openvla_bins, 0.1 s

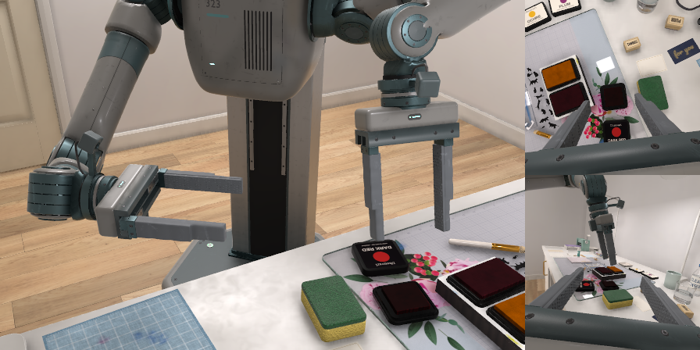R -51 45 774, 99 7 -13, -15 49 -86, 110. L 203 70 759, 8 98 17, -97 11 -19, 86. Camera 565, 0 -87 -49

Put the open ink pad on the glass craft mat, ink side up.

done
